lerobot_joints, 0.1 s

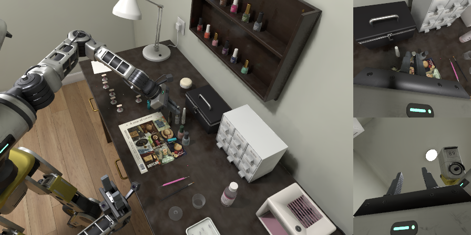R joints 46 -2 -88 60 49 108 169, 379 50 244, 0 0 100, -83 56 0, 50. L joints 100 99 -110 117 -127 46 47, 443 477 143, 69 16 -71, 22 -97 0, 11. Torso joints 342. Camera 612 -190 889, -16 64 -75, 95 30 5
{"right_j1.pos": 45.6, "right_j2.pos": -1.7, "right_j3.pos": -87.7, "right_j4.pos": 60.0, "right_j5.pos": 48.5, "right_j6.pos": 108.0, "right_j7.pos": 168.7, "right_grip.pos": 46, "left_j1.pos": 99.8, "left_j2.pos": 98.9, "left_j3.pos": -109.6, "left_j4.pos": 117.3, "left_j5.pos": -127.3, "left_j6.pos": 46.1, "left_j7.pos": 46.8, "left_grip.pos": 10, "t1.pos": 341.7}

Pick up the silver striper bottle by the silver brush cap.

{"right_j1.pos": 45.6, "right_j2.pos": -1.7, "right_j3.pos": -87.7, "right_j4.pos": 60.0, "right_j5.pos": 48.6, "right_j6.pos": 108.0, "right_j7.pos": 168.7, "right_grip.pos": 46, "left_j1.pos": 103.0, "left_j2.pos": 98.9, "left_j3.pos": -102.9, "left_j4.pos": 118.7, "left_j5.pos": -118.6, "left_j6.pos": 53.5, "left_j7.pos": 39.9, "left_grip.pos": 0, "t1.pos": 341.6}
